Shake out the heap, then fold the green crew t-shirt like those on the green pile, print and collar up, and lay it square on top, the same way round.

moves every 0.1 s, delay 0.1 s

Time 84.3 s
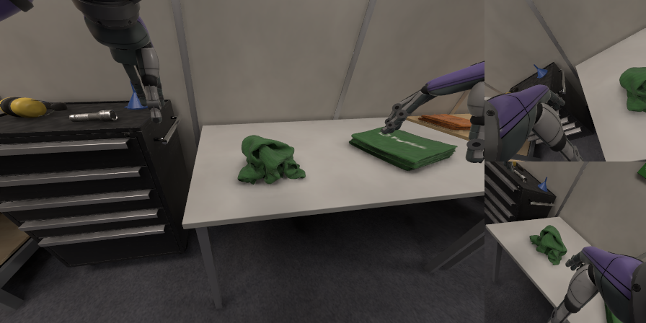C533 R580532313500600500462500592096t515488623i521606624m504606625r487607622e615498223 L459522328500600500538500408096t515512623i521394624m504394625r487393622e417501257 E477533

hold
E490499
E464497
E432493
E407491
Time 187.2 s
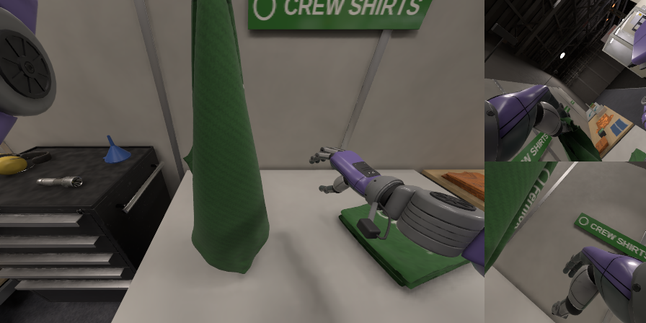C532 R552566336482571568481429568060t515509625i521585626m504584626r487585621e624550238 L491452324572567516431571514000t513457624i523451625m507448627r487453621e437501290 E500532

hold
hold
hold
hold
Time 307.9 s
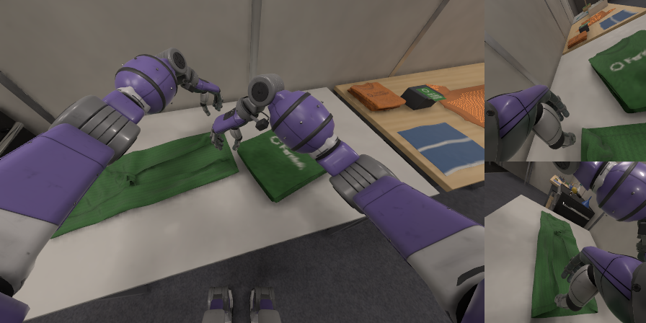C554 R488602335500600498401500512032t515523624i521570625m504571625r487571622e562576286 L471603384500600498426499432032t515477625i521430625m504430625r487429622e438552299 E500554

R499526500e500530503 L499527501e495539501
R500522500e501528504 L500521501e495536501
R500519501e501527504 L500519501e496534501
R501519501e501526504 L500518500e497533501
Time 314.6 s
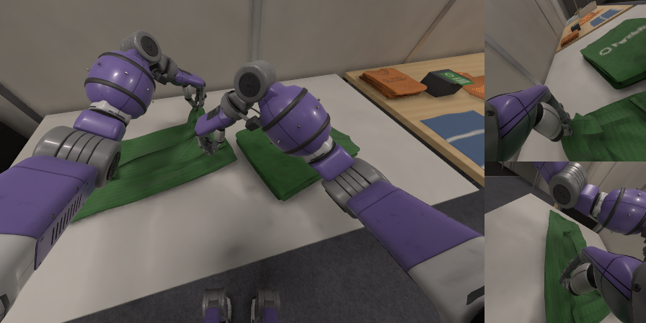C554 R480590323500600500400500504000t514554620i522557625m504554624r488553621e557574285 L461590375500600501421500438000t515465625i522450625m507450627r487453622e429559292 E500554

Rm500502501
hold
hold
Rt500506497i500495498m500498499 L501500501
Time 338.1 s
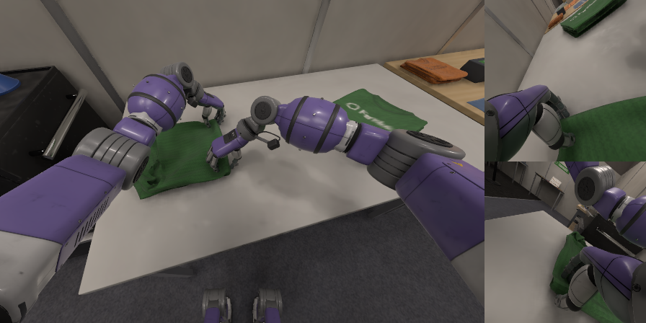C554 R486610322489599497403488477032t515524624i521571625m504571625r488570622e574559290 L472610375490599497420490441030t515477625i521432625m504431625r488431622e441562294 E500554

Rt500504500i500495500r500495500 Lt500495500i500505500m500505500r500505500
R502506501t500504500i500494500m500496500r500495500 Li500505500m500505500r500505500
Rt500504500i500494500m500495500r500495500 Lt500500499i500505500m500506500r500505500
Rt500504500i500498499r500494500 Li500506500m500506500r500505500
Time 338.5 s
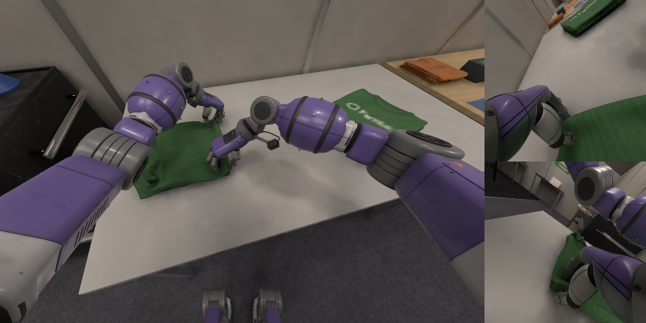C554 R486609322488599497403488477024t515528624i521567626m504567625r488564622e574559291 L472609375490599497420490441023t515476625i521437626m504437626r488437622e441562294 E500554

Rt500504500i500499499m500495500r500494500 Li500506500m500506500r500505500
Rt500505500m500495500r500494500 Li500506499m500506499r500505500
Rt500505500i499500500m500501500r500494499 Lt500500501i500507499m500506499r500505500
Rt500506500m500501500r500493499 Li500506500m500506500r500505500
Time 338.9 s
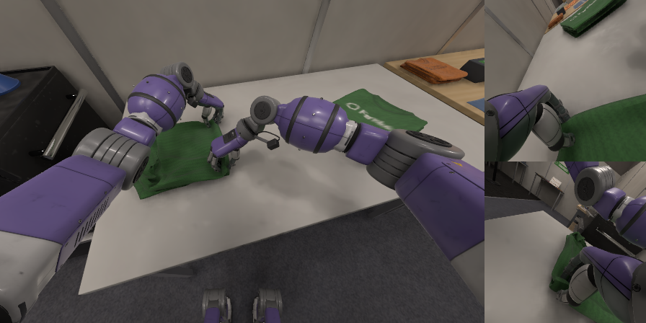C554 R486609322489599497403488477019t515531625i521567625m504564625r487558622e574559290 L472610375490599497420490441019t515477624i521443626m504444626r488444622e441562293 E500554

Rt500506499r500494499 Li500505500m500505500r500505500
Rt500507499r500494500 Li500507499m500506500r500505500
Rt500507499r500493499 Lt501495500i500505499m500502499r500506500
Rr501498499 Lt502482496i499509496m500505497
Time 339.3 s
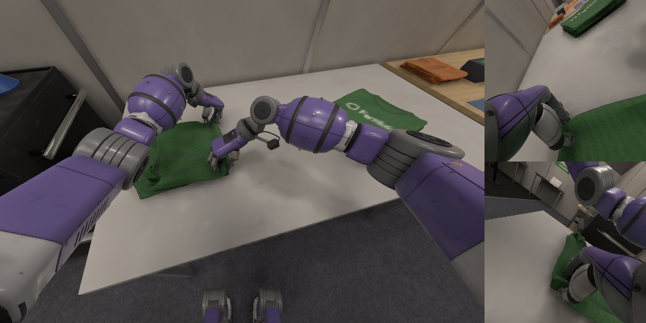C554 R486609322489599497403488477016t515535625i521568625m504565625r487554623e574559290 L472610375490599497420490441014t514478625i522449626m504449626r488451622e441562294 E500554

Rt501508497i500497499m500499500r501508499 Lt503469491i498516493m500508495
Rt502520492i500489497m500495499r501507499 Lt504462485i497520490m501511494
Rt504531485i500482494m500491497 Lt505465486
Rt504531485i500482495m501490497 Li500519490m500510495
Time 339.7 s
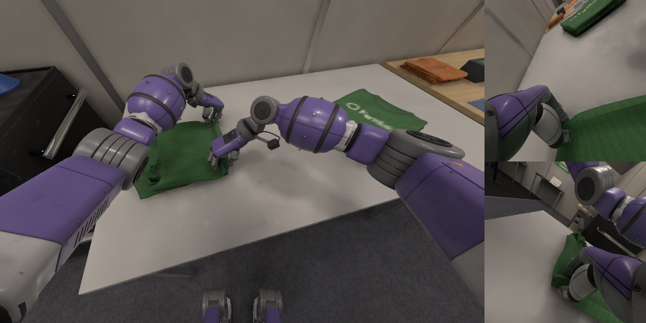C554 R486609322489599497403488477005t516544622i521564624m504564624r488560622e574559290 L472610375490599497420490441004t514471623i521452625m508451625r488453622e441562293 E500554

Rt504525487i499484495r500499499
Rr500498499 Lt504467487i497520490
Rr500497499 Lm497511495
Rr500496499 Lt504466487
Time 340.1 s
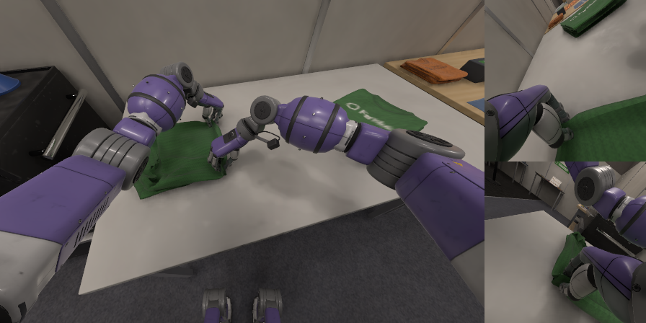C554 R486609322489599497403488477003t516545622i520564625m505563624r488560621e574559291 L472610375490599497420490441004t515470624i521452625m507451625r488453622e441562293 E500554

Rr500497499 Lt504465486m498512494
Rr500499499
Lt505464485
R502505500r500498499 L499505500
R503501501i500483494 L499500500
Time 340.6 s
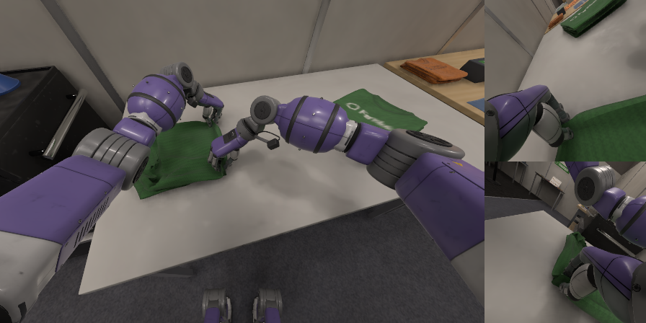C554 R486609322489599497403488477003t516545622i520564625m505563624r487559621e574559291 L472610375490599497420490441003t514470624i521452625m505451626r488453622e441562293 E500554

R504495501e502492503 L500494500
R504486501500499498500m500492497r501497499 L501485500500500499500
R504478501500498498500t503525487 L502478500
R504475500500498499500 L502475500500499499500
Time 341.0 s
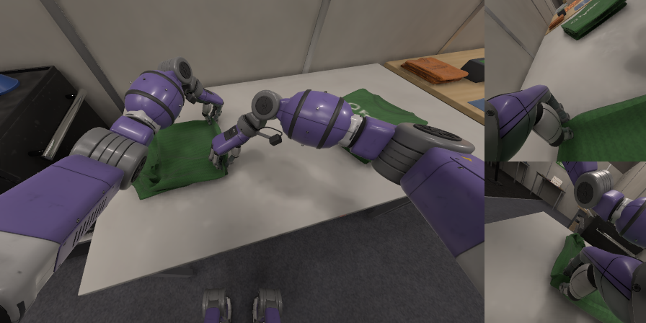C554 R488604322491600497404490475003t516545622i521564625m504563624r488558621e575555291 L472604375490599497420490441003t515470624i521452625m505451626r488453622e440561293 E500554

R504475500501498499500 L502475500500499499500
R504476501501498499500m500492497 L502476500
R504475501500498499500 L502476500500500499500
R504475501t503525486 L502475500500500498500
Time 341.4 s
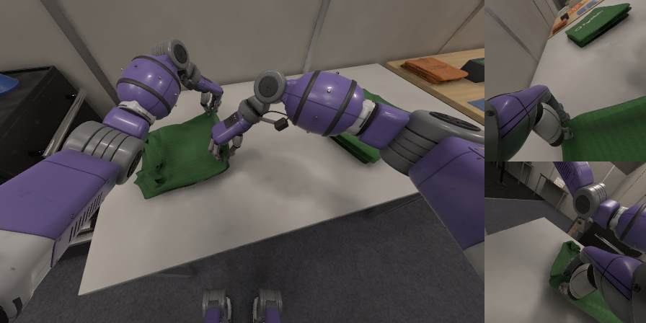C554 R489595322492600498404492473003t516545622i521564625m504563624r488558621e576551292 L473595375491600497420491440003t515470624i521452625m505451626r488453622e439559294 E500554

R504477501500498499500 L502477500
R503481501e502487503 L502481500501499499500
R502488500 L501487500
R501493500 L500494500
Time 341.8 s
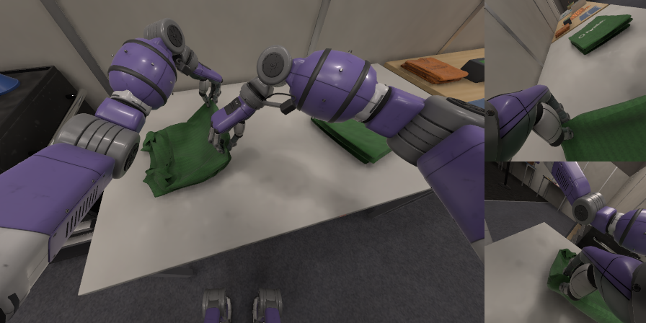C554 R491586322493600498405493471003t516545622i521564625m504563624r488558621e577546293 L474586375493600498421493439003t515470624i521452625m505451626r488453622e438555295 E500554

hold
R500500500
L500500500
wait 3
R504495501500499500500 L502495500
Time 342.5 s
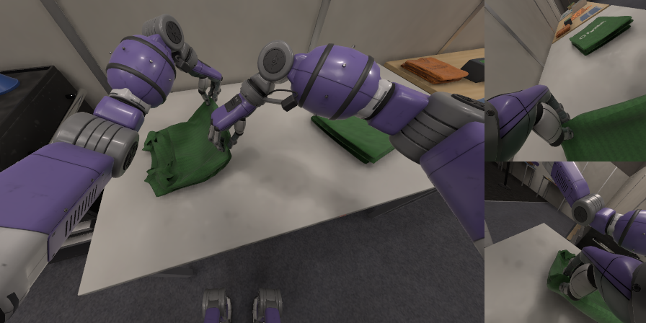C554 R491584322493600497405493471003t516545622i521564625m504563624r488558621e577545294 L474584375493600498421493439003t515470624i521452625m505451626r488453622e438555295 E500554

R508489502 L504489500
R513482503500498499500 L507482500
R515479503501497499500 L508479499500499499500
R516477503501497499500 L509477499
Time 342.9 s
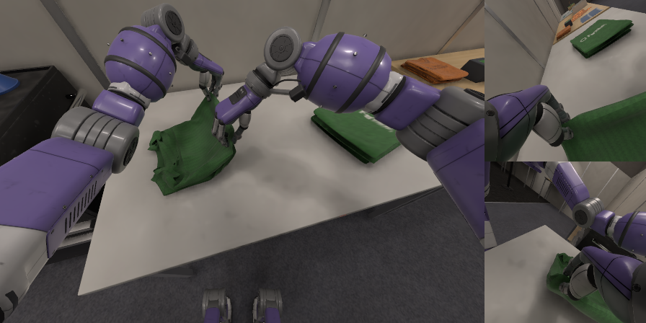C554 R495579323494600497405494468003t516545622i521564625m504563624r488558621e578543294 L476579375494600498421494439003t515470624i521452625m505451626r488453622e439553296 E500554

R517477503500498499500 L508477500500499499500
R517476504500498499500 L509476500
R517477504500498498500 L508477500500500499500
R516478504500497498500e505484499 L508478499501500498500
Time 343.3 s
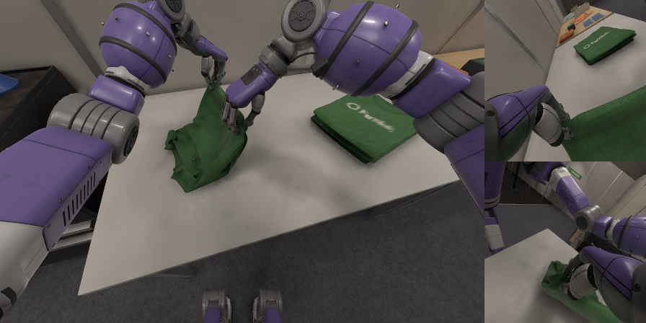C554 R502569325495600498406495465003t516545622i521564625m504563624r488558621e581538293 L480569374495600498421495438003t514470624i521452625m505451626r488453622e441548298 E500554

R516477503500497499500 L508477500
R516477503500498499500 L509478500500499499500
R517477504501498499500 L509477500
R516477504501497499500 L509477499500499499500
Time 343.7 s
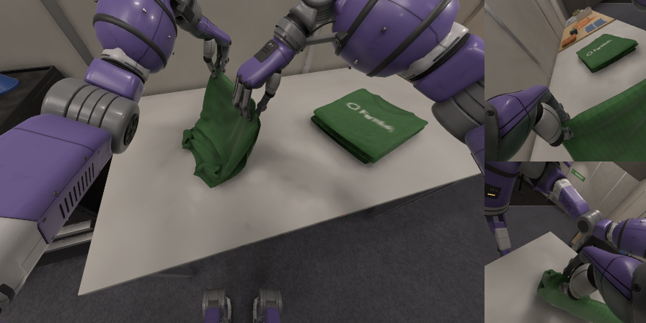C554 R509559326497600498408497462003t516545622i521564625m504563624r488558621e583532293 L483559374497600499422497438003t514470624i521452625m505451626r488453622e443543300 E500554

R516477503500497498500 L508477500501499499500
R516477503500498498500 L508477500
R516478503500498499500 L508477499500500499500
R517477504501498499500 L509476499
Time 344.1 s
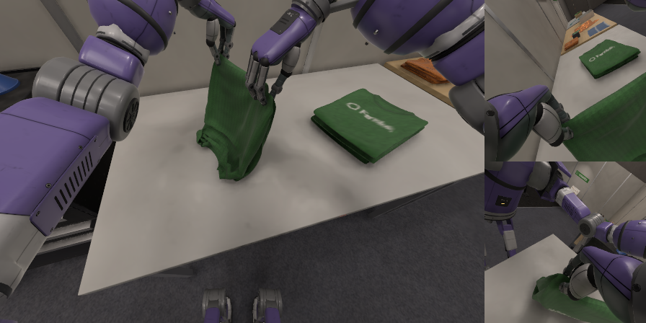C554 R517548328499600499409499458003t516545622i521564625m504563624r488558621e584526292 L488548374499600499422498437003t514470624i521452625m505451626r488453622e447535301 E500554

R516477503501497499500e500486499 L508478500501499499500
R512481503500498499500e500485499 L507482500501499499500
R508488502500499499500e500490499 L505487500e501488501
R505495501 L502495500e499494500
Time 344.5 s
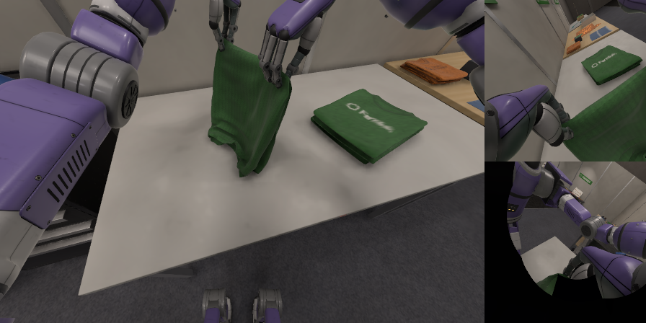C554 R523541329500600500411500455003t516545622i521564625m504563624r488558621e585521292 L491541374500600499423500436003t514470624i521452625m505451626r488453622e449529301 E500554

hold
hold
hold
hold
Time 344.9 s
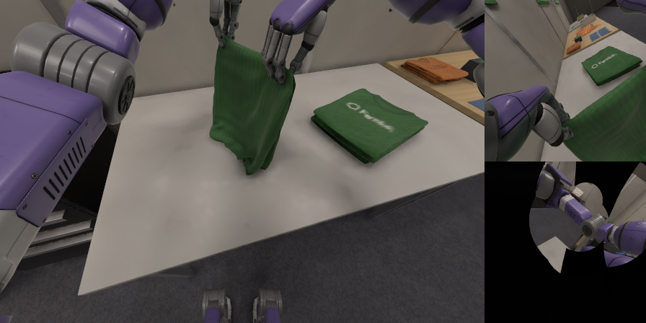C554 R523540329500600500411500455003t516545622i521564625m504563624r488558621e585521292 L491540374500600500423500436003t514470624i522452625m505451626r488453622e449529301 E500554

hold
hold
hold
hold
R500497499e498503501 L500496500e502497499
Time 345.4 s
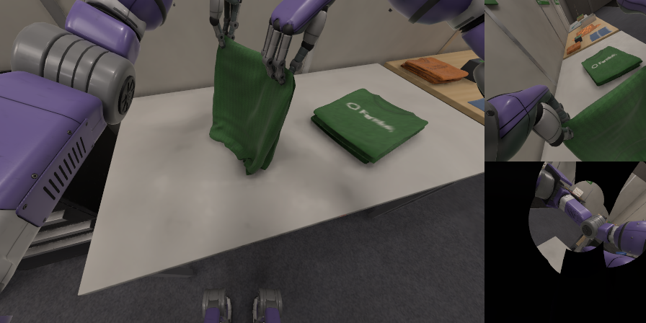C554 R523540329500600500411500455003t516545622i521564625m504563624r488558621e585521292 L491540374500600500423500436003t514470624i522452625m505451626r488453622e449529301 E500554

R500490499e493506503 L500489500e504490498
R500482499501500500500e488503504 L500480499501500500500e505482497
R500475499e486496503 L499474499e506474496
R500469499e485488502 L500468499501500500500e507467495
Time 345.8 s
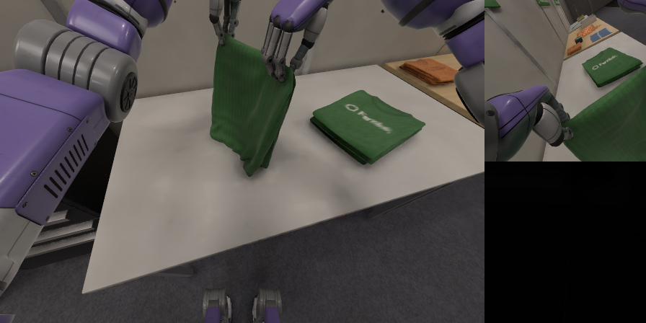C554 R523539330500600501411500455003t516545622i521564625m504563624r488558621e580526294 L491539375500600501423501436003t514470624i522452625m505451626r488453622e451526302 E500554

R500471500e486484501 L500471499e507466495
R500475500e488483499 L500474500e506468494
R500480500e491484497 L500479500e506472494
R500481500e491484497 L500481500e506472493
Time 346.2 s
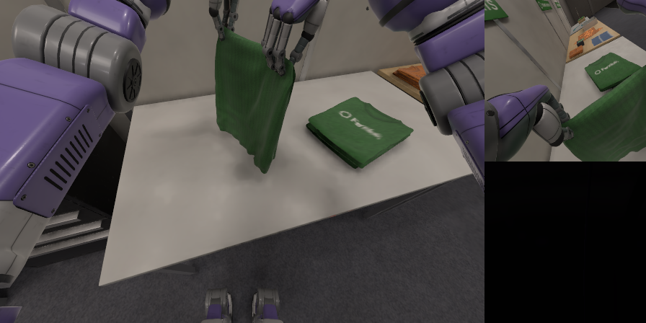C554 R523537333500600501411500455003t516545622i521564625m504563624r488558621e576530297 L491537378500600501423501436003t514470624i522452625m505451626r488453622e453524303 E500554

R500481500e490483496 L500481500e506469492
R500483500e491482495 L500484501e508467491
R500491500e494483492 Le509468490
R500499501499500500500e497491495 L500502501499500500500e507481494
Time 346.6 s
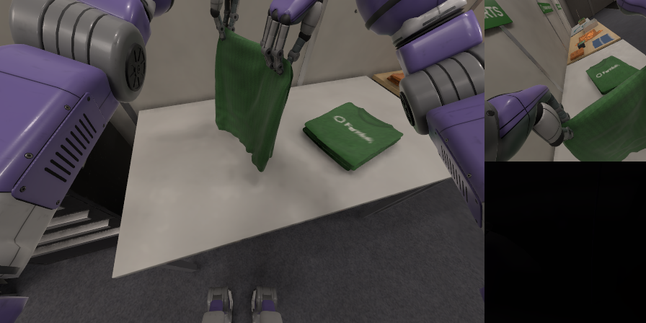C554 R523540338500600501411500455003t516545622i521564625m504563624r488558621e572532300 L491539383500600501423501436003t514470624i522452625m505451626r488453622e456520304 E500554

R500504501 L500506501
hold
hold
hold
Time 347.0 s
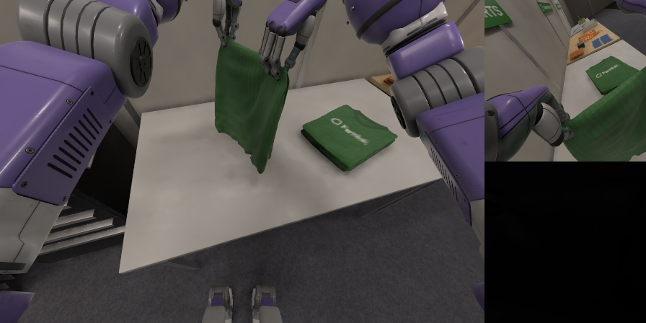C554 R523544340500600499411500455003t516545622i521564625m504563624r488558621e571535301 L491544385500600500423500436003t514470624i522452625m505451626r488453622e457521304 E500554

R501497500
hold
hold
hold
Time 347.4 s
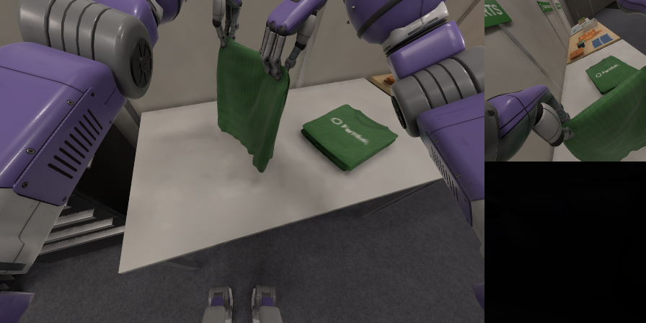C554 R523543340500600500411500455003t516545622i521564625m504563624r488558621e571534301 L491543385500600500423500436003t514470624i522452625m505451626r488453622e457521304 E500554

hold
hold
hold
hold
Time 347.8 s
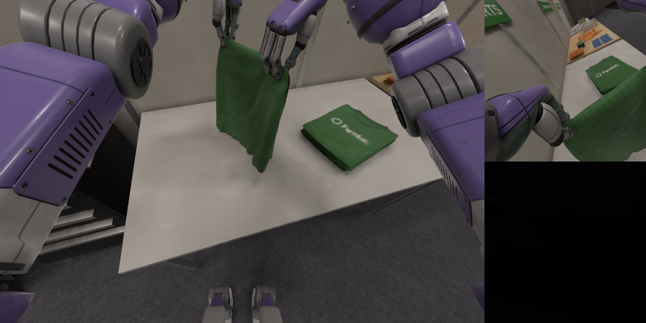C554 R523543340500600500411500455003t516545622i521564625m504563624r488558621e571534301 L491543385500600500423500436003t514470624i522452625m505451626r488453622e457521304 E500554

hold
hold
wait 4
B501499500
B501496500
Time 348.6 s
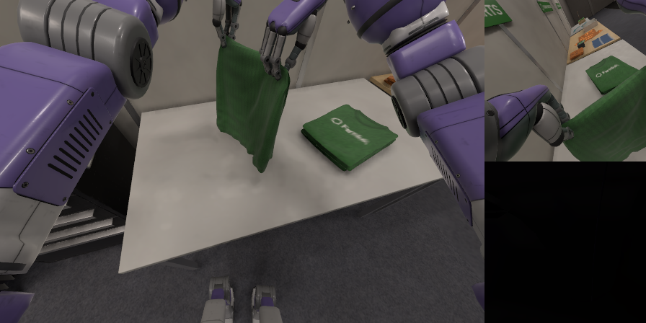C554 R523543340500600500411500455003t516545622i521564625m504563624r488558621e571534301 L491543385500600500423500436003t514470624i522452625m505451626r488453622e457521304 E500554

B502494499
B503491499
B504489499
L500500501 B505487499
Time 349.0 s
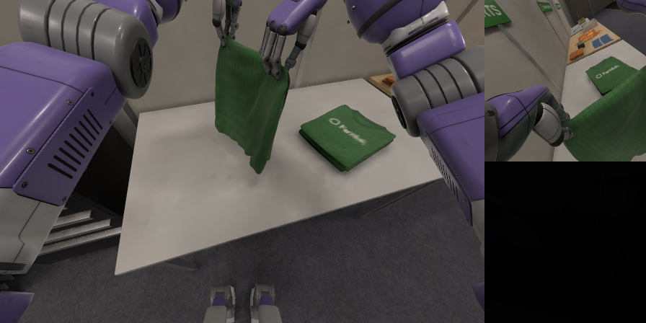C554 R523543340500600500411500455003t516545622i521564625m504563624r488558621e572534301 L491543385500600500423500436003t514470624i522452625m505451626r488453622e457521304 E500554

B506485499
B507482499
B507480499
B508478498
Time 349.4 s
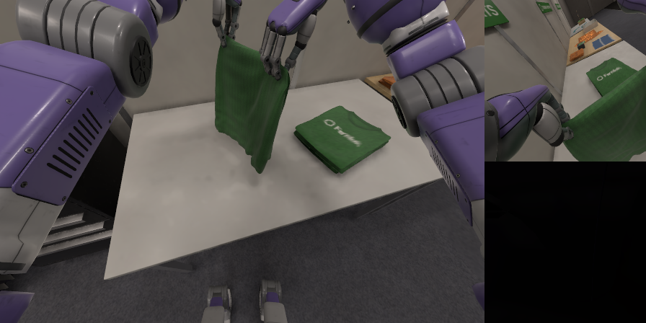C554 R523543340500600500411500455003t516545622i521564625m504563624r488558621e572534300 L491543385500600500423500436003t514470624i522452625m505451626r488453622e458521304 E500554

B509476498
B510473498
B510472498
B511471498
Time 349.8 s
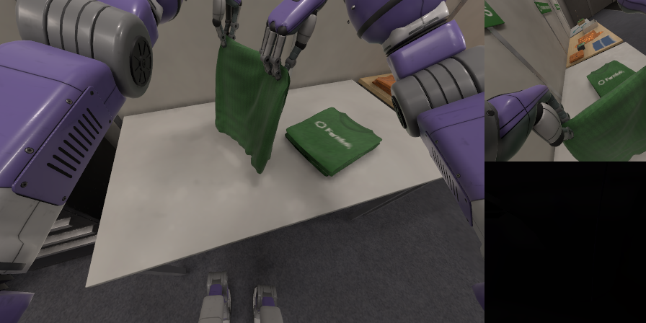C554 R523543340500600500411500455003t516545622i521564625m504563624r488558621e571534300 L491543385500600500423500436003t514470624i522452625m505451626r488453622e457521304 E500554

B512469497
B512467497
B512465497
B513464498
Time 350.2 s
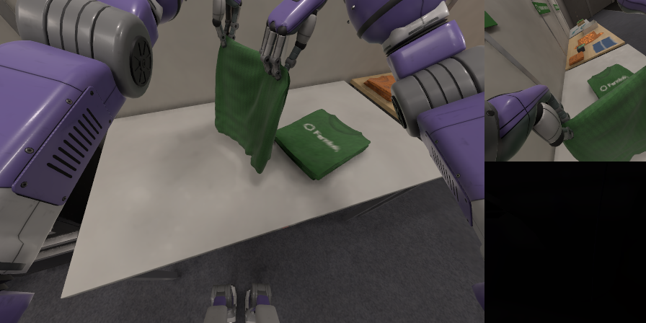C554 R523543340500600500411500455003t516545622i521564625m504563624r488558621e572534300 L491543385500600500423500436003t514470624i522452625m505451626r488453622e458521304 E500554

B514464497
B514463497
B514462497
B514460497
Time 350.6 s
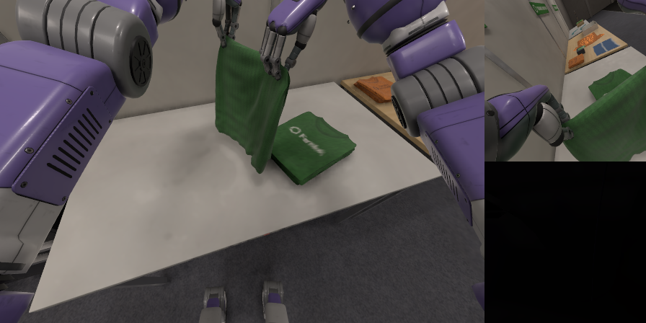C554 R523543340500600500411500455003t516545622i521564625m504563624r488558621e572534300 L491543385500600500423500436003t514470624i522452625m505451626r488453622e458521304 E500554

B515459497
B515459497
B515459497
B515459497
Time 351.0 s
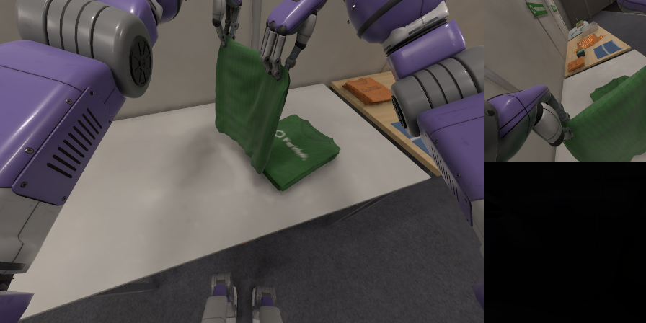C554 R523543340500600500411500455003t516545622i521564625m504563624r488558621e569534300 L491543385500600500423500436003t515470624i522452625m505451626r488453622e455521303 E500554

B516459497
B515459497
B515460497
B515459497
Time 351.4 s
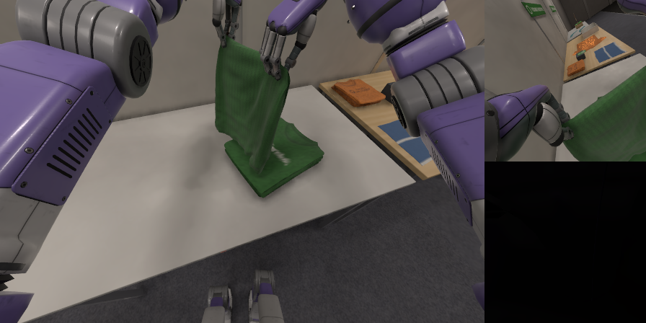C554 R523543340500600500411500455003t516545622i521564625m504563624r488558621e571534300 L491543385500600500423500436003t515470624i522452625m505451626r488453622e457521304 E500554

B515460496
B514461496
B514462497
B514463498
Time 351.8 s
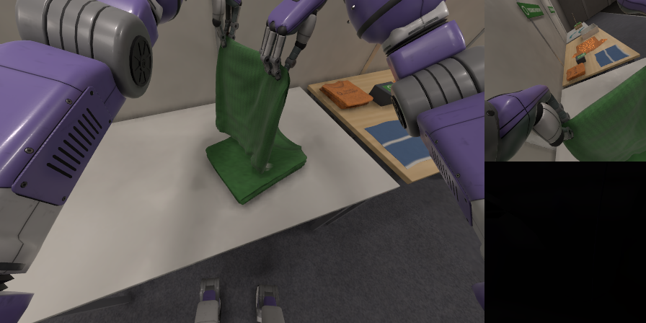C554 R523543340500600500411500455003t516545622i521564625m504563624r488558621e569534300 L491543385500600500423500436003t515470624i522452625m505451626r488453622e455521303 E500554

B513464498
B512466497
B512466497
B512468497
